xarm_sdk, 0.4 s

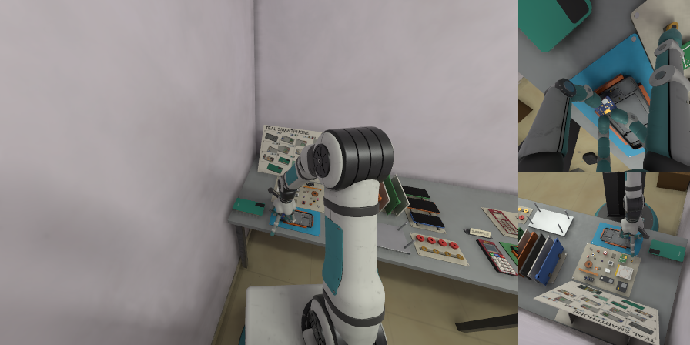R 501 47 20, 2 -1 -100, -26 -96 1, 23, tips 0 -20 133, 107 -35 135, 11 16 132, -11 16 132, -107 -35 135. Base. Camera 24 185 780, 73 -2 -69, -3 -100 0
arm.set_servo_cartesian([500.6, 46.5, 19.5, 179.7, -1.2, -15.3])
arm.set_gripper_position(122)
arm.move_thumb(0.0, -19.8, 132.5)
arm.move_index(106.6, -34.8, 134.8)
arm.move_middle(11.1, 15.6, 132.4)
arm.move_ring(-11.2, 15.6, 132.3)
arm.move_little(-106.6, -34.8, 134.8)
base.move(0.0, 0.0, 0.0)

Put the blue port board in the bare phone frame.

arm.set_servo_cartesian([500.9, 46.6, 11.6, 180.1, -0.9, -15.4])
arm.set_gripper_position(110)
arm.move_thumb(0.0, -18.1, 131.2)
arm.move_index(107.1, -35.0, 134.6)
arm.move_middle(12.0, 13.7, 131.5)
arm.move_ring(-12.2, 14.6, 132.2)
arm.move_little(-107.1, -35.0, 134.6)
base.move(-0.1, 0.0, 0.0)
